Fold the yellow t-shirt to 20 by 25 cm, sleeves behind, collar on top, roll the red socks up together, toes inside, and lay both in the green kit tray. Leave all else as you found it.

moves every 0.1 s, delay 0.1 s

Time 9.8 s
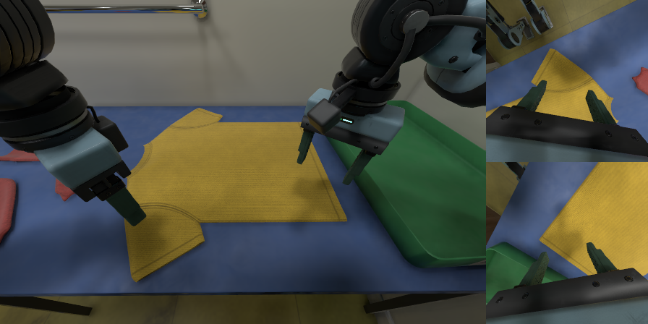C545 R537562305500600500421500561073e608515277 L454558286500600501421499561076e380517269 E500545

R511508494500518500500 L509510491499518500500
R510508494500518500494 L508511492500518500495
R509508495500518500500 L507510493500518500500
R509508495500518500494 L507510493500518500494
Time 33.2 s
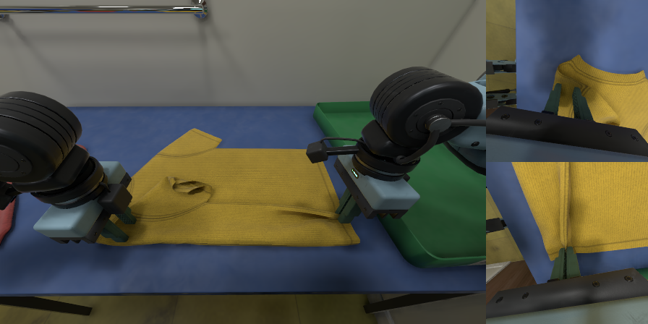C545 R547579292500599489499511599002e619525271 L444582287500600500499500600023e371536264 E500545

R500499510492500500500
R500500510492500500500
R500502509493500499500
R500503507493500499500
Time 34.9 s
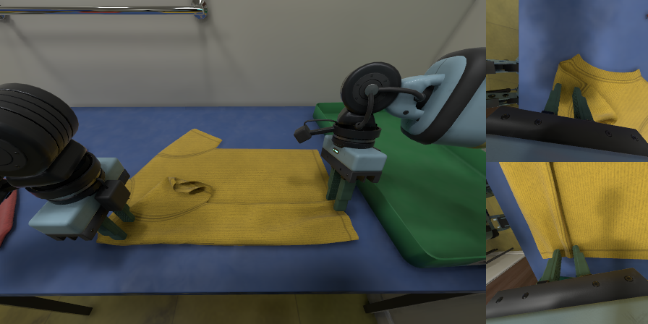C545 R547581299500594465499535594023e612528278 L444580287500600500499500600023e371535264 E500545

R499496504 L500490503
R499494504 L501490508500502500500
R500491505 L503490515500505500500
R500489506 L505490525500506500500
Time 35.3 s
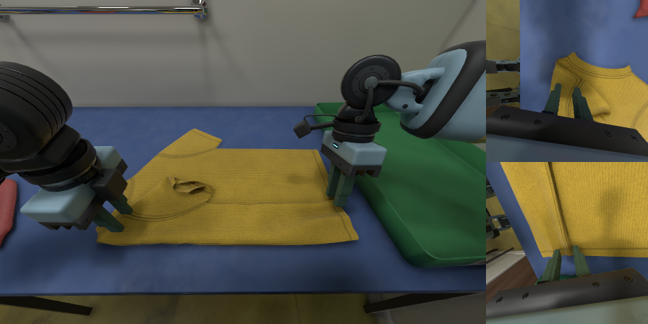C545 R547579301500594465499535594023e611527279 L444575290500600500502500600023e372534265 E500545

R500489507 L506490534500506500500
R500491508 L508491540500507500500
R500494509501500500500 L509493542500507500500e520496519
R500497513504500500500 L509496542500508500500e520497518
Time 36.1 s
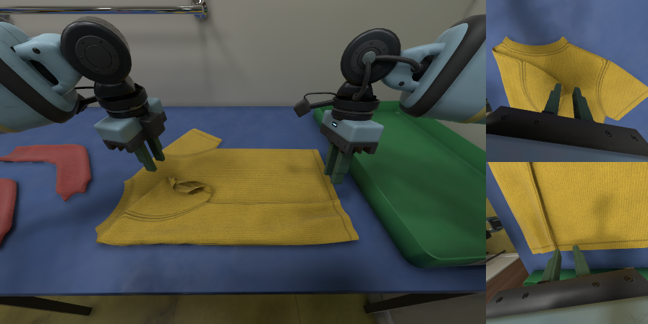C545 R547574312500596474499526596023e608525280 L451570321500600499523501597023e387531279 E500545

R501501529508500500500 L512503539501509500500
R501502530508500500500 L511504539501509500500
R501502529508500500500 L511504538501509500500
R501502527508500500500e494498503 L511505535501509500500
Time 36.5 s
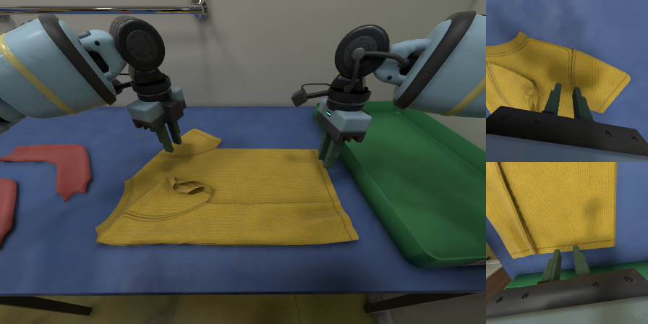C545 R548575325500599485499515599023e605525282 L456571338500600499536501593023e399532286 E500545

R500502526508500500500e495497503 L510505534501508500500
R501502523508500500500 L509506531501508500500
R501502519507500500500 L508505528501508500500
R500503514505500500500 L507506524501507501500
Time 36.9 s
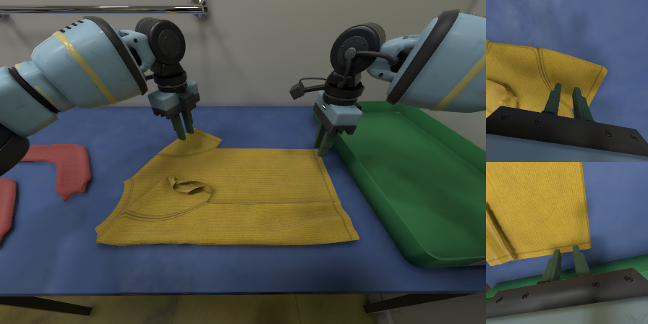C545 R548575335500600496499504600023e603524283 L460573352500600499548501588023e412532292 E500545

R500504511 L506505521501506500500
R500506509 L504507518501504500500
R500507508 L503508516
R500508507 L503509513
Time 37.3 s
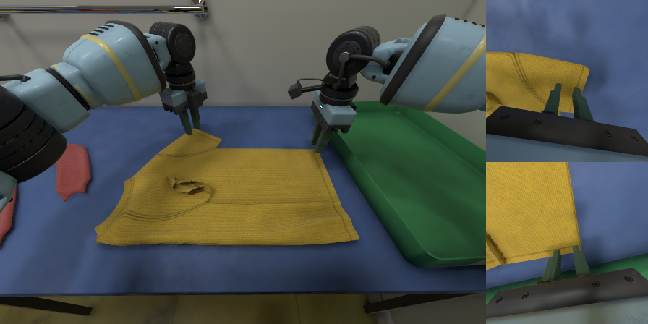C545 R548577340500600499499501600023e601525285 L462576360500600499554501584023e423533294 E500545

R500507506 L503509511
R499507504 L502509509
R499507503 L501508507
L501505504
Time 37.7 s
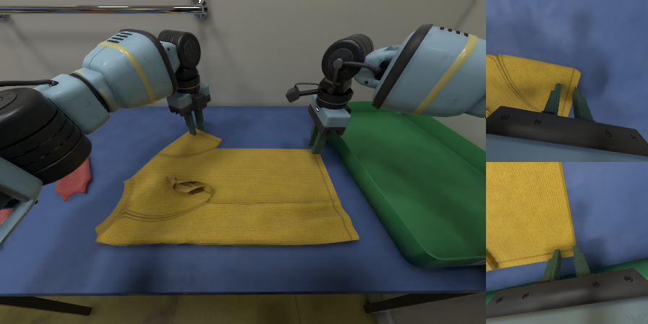C545 R548581342500600499499501600023e600527286 L463580365500600500554500584023e431534295 E500545

hold
hold
hold
R500501500
R500504501 L499502500
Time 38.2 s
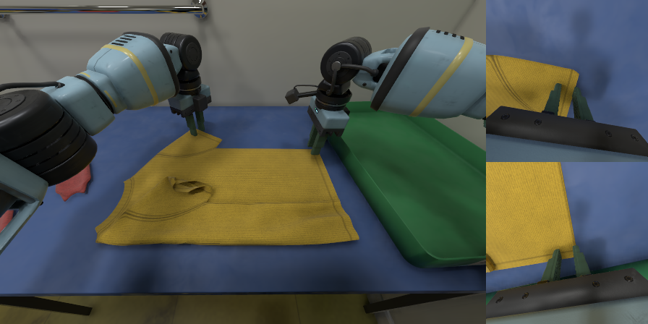C545 R548581342500600499499501600023e599527286 L463581365500600500554500584023e432535295 E500545

R500506501 L499504499
R500507501 L499505498
R500506501 L499505498
R500504500 L499504499
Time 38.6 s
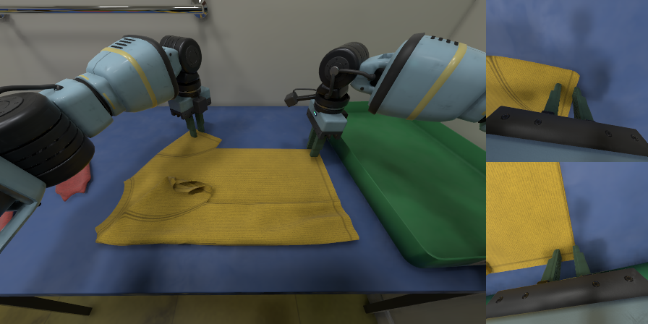C545 R548584343500600499499501600023e599528286 L463582365500600500554500584023e431536295 E500545

R500503500 L500504500
R500503500
R500503500
hold
R500503500
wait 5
R500504500500500500496 L499503500499500500496
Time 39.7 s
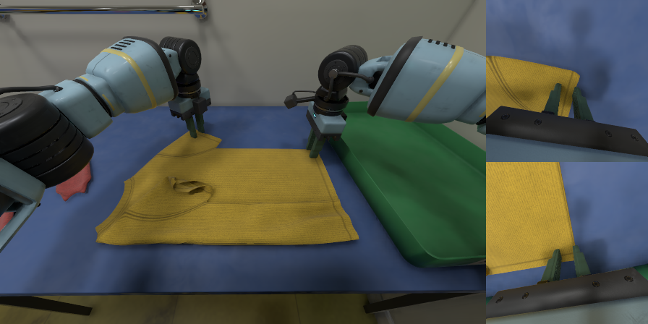C545 R548584343500600499499501600023e599529287 L463582365500600500554500584023e430536296 E500545

R500503499 L499503499
R500503498500500500494 L499504498500500500496
R500503498 L499504498
R500503498500500500497 L498504498499500501497
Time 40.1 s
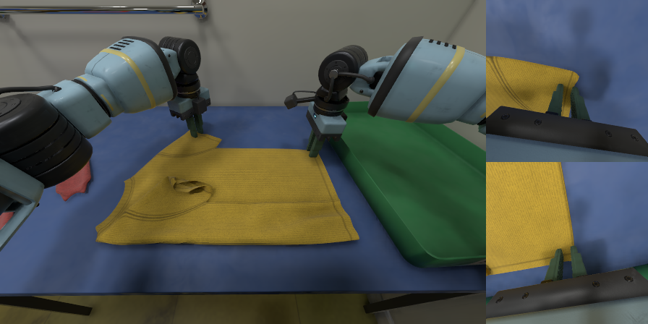C545 R548584342500600500499500600015e600529286 L463582365500600500554499584015e429536295 E500545

R500503498 L498503498
R500503497500500500494 L498504497499500500493
R500503495499500500494 L497504496500500500494
R500503496 L497503497500500500495
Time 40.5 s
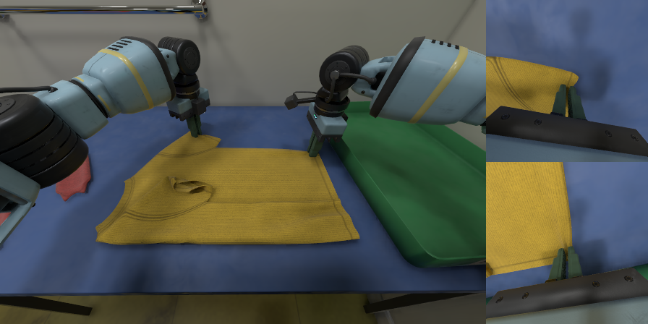C545 R548584342500600500499500600005e600529286 L462582364500600500554500584003e428536295 E500545

hold
L499504500
R500503499500500500500 L500504500
hold
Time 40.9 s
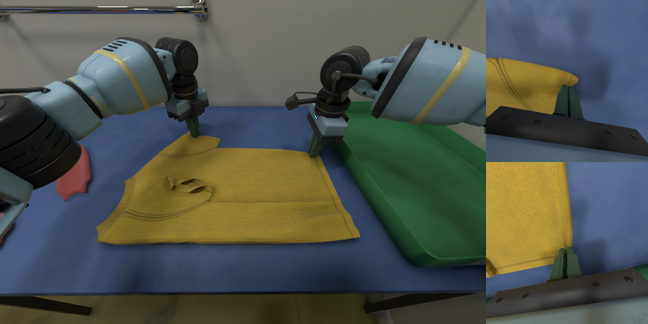C545 R548584341500600500499500600004e601529286 L462582363500600501554499584001e426537295 E500545

hold
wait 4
L500500499
R501501499 L500497498
R501500499 L500493498
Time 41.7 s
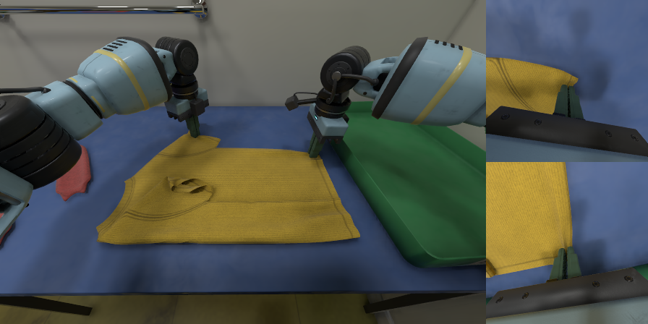C545 R548584340500600500499500600004e601529285 L462582363500600500554500584001e426536295 E500545

R500499499 L500490497
R500497498 L500487496
R500496498 L500486495
R500495498500500500495 L500484493500498500500
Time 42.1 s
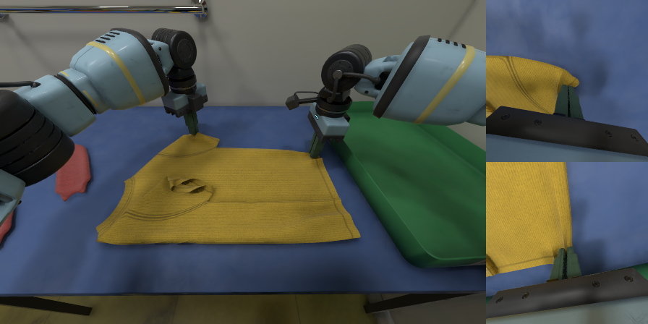C545 R548583340500600500499500600004e601529285 L462577361500600500554500584001e424535295 E500545

R500495498 L500484492501495499500
R500494498 L499483490503493498500
R500494497 L500483489503493498500
R500494497501500500500 L500482487503492498500
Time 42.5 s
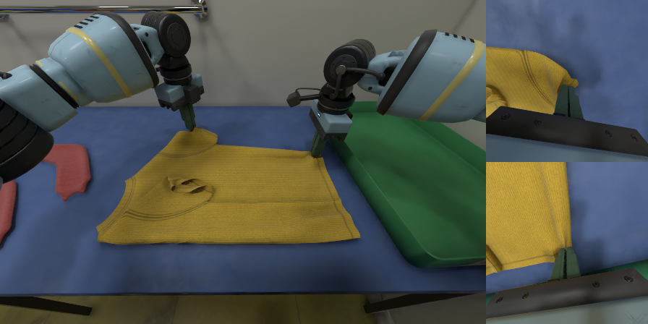C545 R548581339500600500499500600002e602528285 L462570357502600503548496588001e419532293 E500545

R500495496503500500500 L500484486503492498500
L500490491502495498500
L500497497501498499500
hold
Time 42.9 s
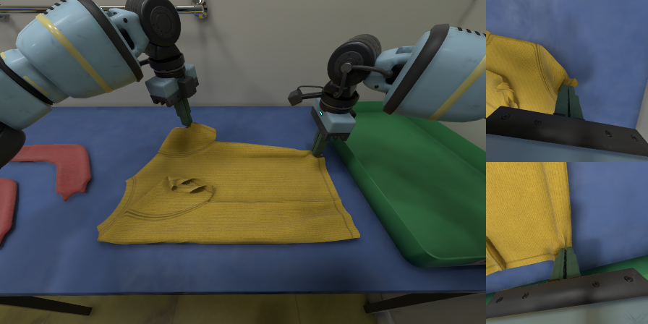C545 R548579338500600503499497600002e604527284 L462565353504600507539492592001e412530292 E500545

hold
hold
hold
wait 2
R500496498502500500500 L501492492502496499500e491493496
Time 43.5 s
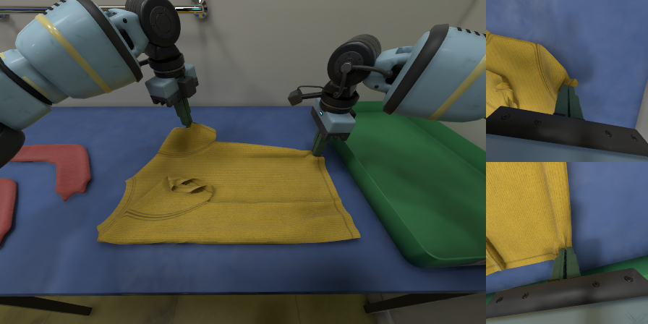C545 R548579338500600502499498600002e604527283 L462565353504600507539492592001e412530291 E500545

R500493496505500500500 L501484484504492498500
R500492494506500500500 L500481479505490497500
R501495494506500500500 L500485477504490497500
R501496494506500500500 L500488476504489497500
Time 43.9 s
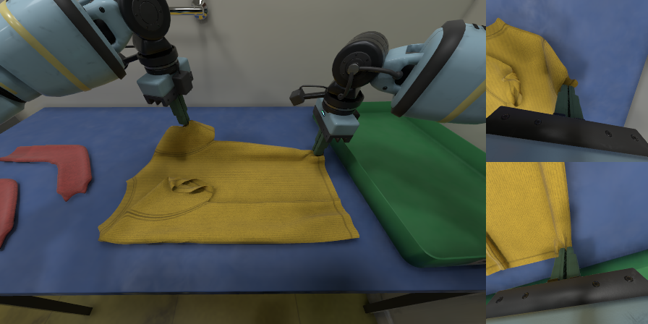C545 R548578336500600509499491600002e606526282 L462559346505599514528485595001e406528289 E500545

R500496494505500500500 L500490475504489497500
R500497493505500500500 L500492474504490497500
R500498493506500500500 L500495474504490497500
R500499493506500500500 L500498473504489497500e483497490
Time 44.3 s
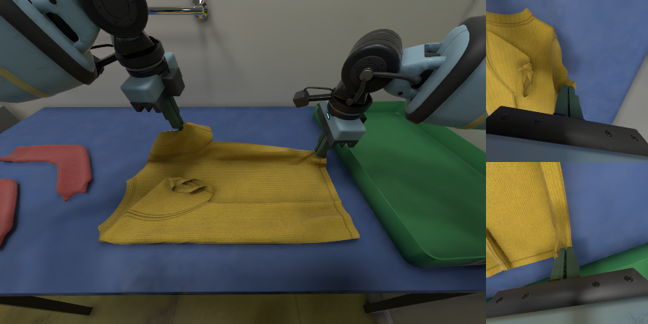C545 R548576333500598517499483598002e610525279 L462555335507597521512478597001e398528285 E500545

R501499493506500500500 L500500473504489497500
R500500493506500500500 L500503474504489497500
R500500494506500500500 L500504475504490497500
R500502494505500500500 L500508475504490497500
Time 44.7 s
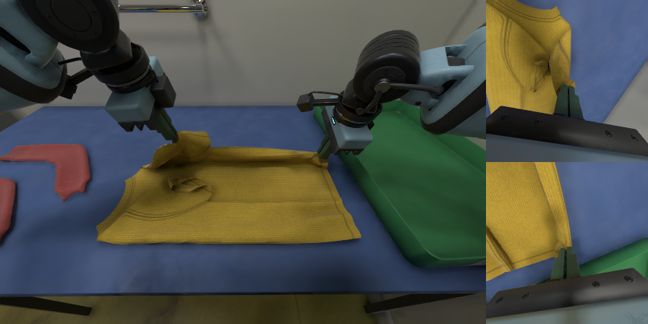C545 R548575330500596526499474596002e613524276 L462555324507595529495471596001e391527281 E500545

R501503494505500500500 L500510477504490497500
R501503494505500500500 L500512479504490497500
R500504494505500500500e506500495 L500513480504490498500
R500504495505500500500e504499496 L500515482504491498500
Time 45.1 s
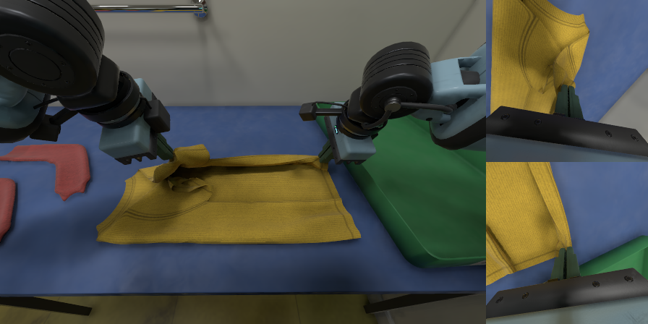C545 R548576327500594534499466594002e616525274 L462559314506593537480465592001e386529278 E500545

R500504496505500500500e505501496 L500516484503491498500
R500504497505500500500e504502497 L500516486503491497500
R500505497505500500500 L500516487503492498500
R500504497505500500500 L500515489503492498500
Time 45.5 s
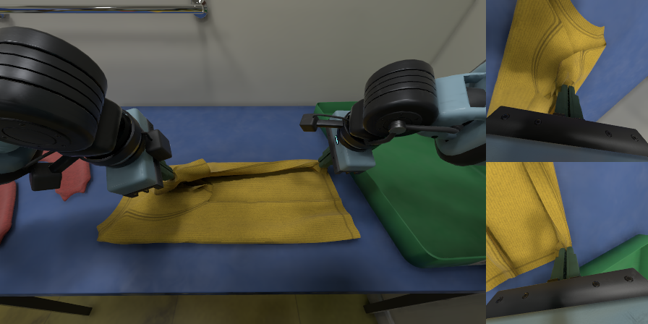C545 R548578326500591541499459591002e618526272 L462567307504590542466461586001e384531277 E500545

R501505498504500500500 L500515491503493498500
R501504499503500500500 L500515493503494498500
R500504499503500500500 L500514494502494499500
R500504499503500500500 L500512496502494499500
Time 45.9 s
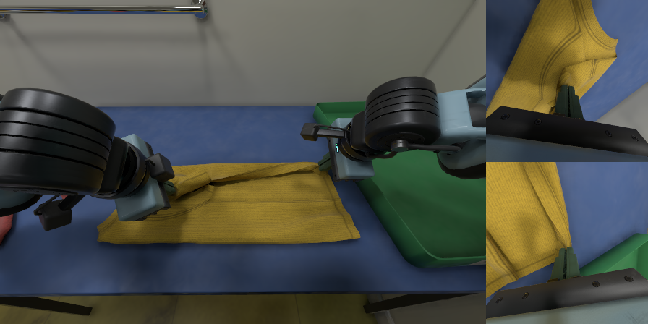C545 R548580325500589546499454589002e620527271 L462573304502588547457459580001e384534277 E500545

R500503499503500500500 L500510497502495499500
R500503499503500500500 L500509497502496499500
L500508498502497499500
L500505499
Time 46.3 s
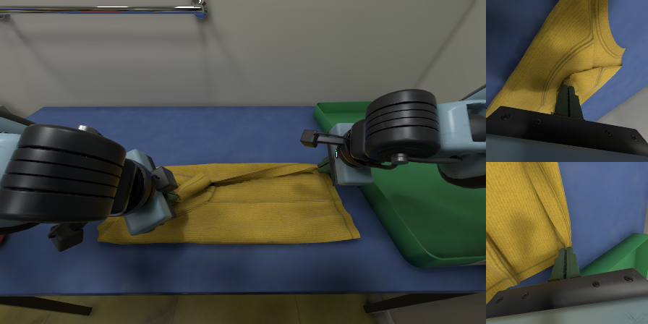C545 R548581324499587549499451587002e620528271 L462578302500587549451457576001e385537278 E500545

R500501500
hold
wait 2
R500500500500500500512 L500500500500499500513
R500499499 L499498499e498494499
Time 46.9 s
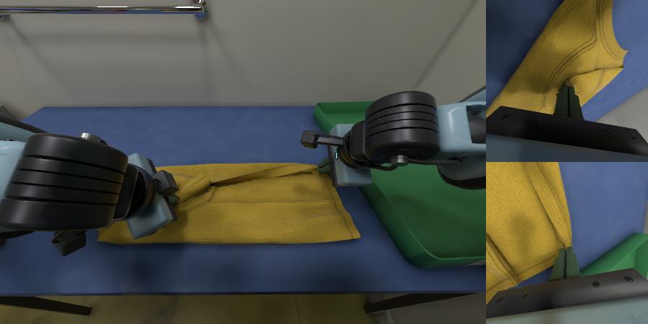C545 R548581324500587550499450587002e620528271 L462578302500587550450457575001e385538278 E500545

R500498497500500500515 L499497498500500500518e499494499
R500497494 L498497496
R501498492 L497498495
R500498491 L497498494
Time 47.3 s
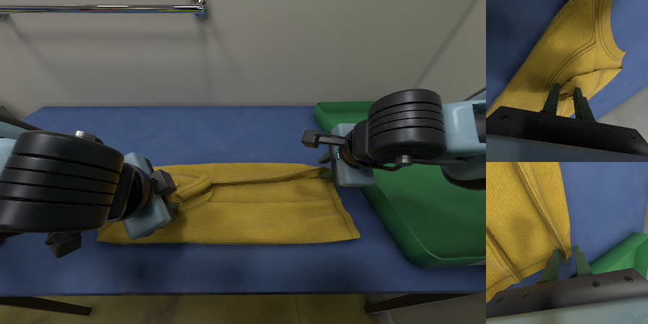C545 R548580323500587549499451587026e621528270 L461577301500587550449457575026e385536278 E500545

R500498489 L497498493
R500498488 L497498493
R500497490e501495497 L497498495
R500498494 L498498497
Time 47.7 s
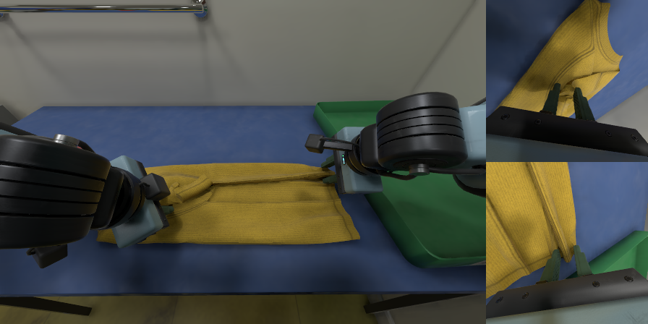C545 R548579318499587550499450587026e622527269 L460576298500587550449457575026e384535277 E500545

hold
R500501499500500500500
hold
hold
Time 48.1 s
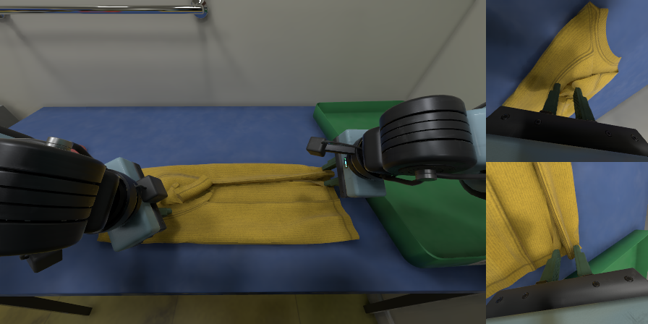C545 R548579317499587550499450587026e622527269 L460576298500587550449457575026e383535276 E500545

R500500499 L500497501
R500500497 L500494501
R500500495 L499492501
R500500495 L497491501499500500500
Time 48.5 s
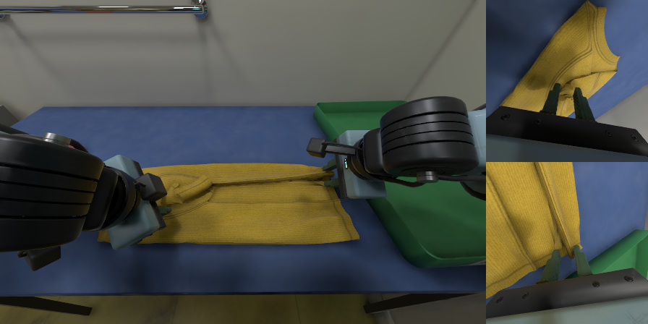C545 R548579316499587550499450587026e622527268 L460575298500587550449457575026e383535276 E500545

R500499495 L496490502498502500500
R500499494 L496491502497505501500
R500499493 L494492502494508502500
R500498494 L491492503491511503500
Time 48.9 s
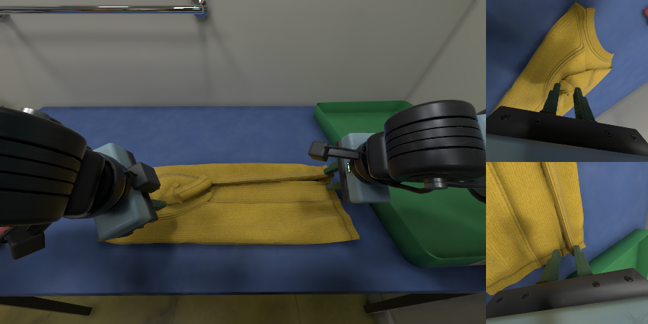C545 R548579314499587550499450587026e623527268 L458571298501588548452459578026e381533274 E500545

R500497494 L488492504490513504500
R500495493 L484492506490514504500
R500494495498500500500 L481492507490514504500
R500493496496500500500 L478492508490514504500
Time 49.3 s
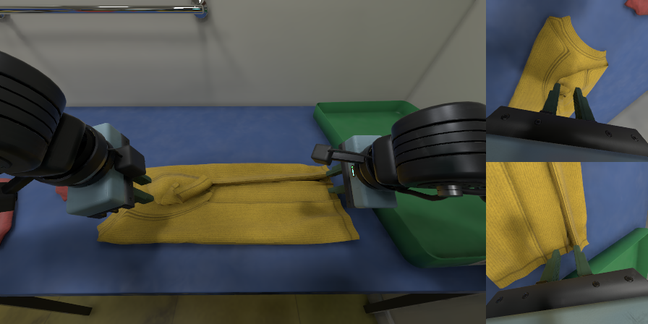C545 R548577311499587550499450587026e623526267 L453567300504594534470468590026e376532270 E500545

R500493497493500500500 L476493510490513503500
R500491497492500500500 L473493511490513503500
R500489498492500500500 L471494511491513504500
R500488497492500500500 L471495511491513504500e494499493
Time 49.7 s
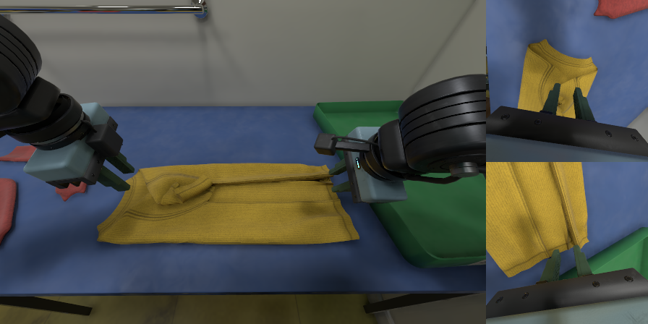C545 R548574310499591542500458591026e623524267 L443564304504598519490482598026e372533265 E500545

R500488498492500500500 L471496512491512503500e496499495
R500488498493500500500e496490501 L471496512492510503500e496499497
R500488498494500500500 L472496511493509503500e498498497
R500489498494499499500 L475497510494508503500e499495498
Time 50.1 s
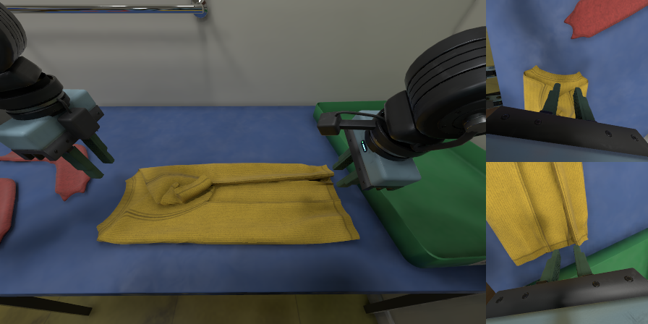C545 R548569309499595532500468595026e622521267 L430562309502600505508495600026e370533263 E500545

R500494499 L485499506497505502500
R500499500498500500500 L494500503499502501500
R500499500
hold
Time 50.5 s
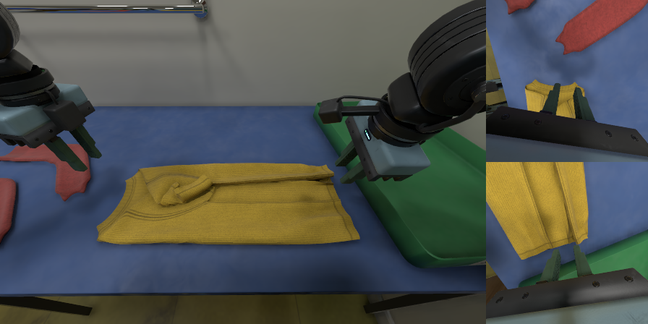C545 R548566308500597526499474597026e620519268 L423561312500600499516501599026e370532262 E500545

hold
B500503500
B499508500
B497514500
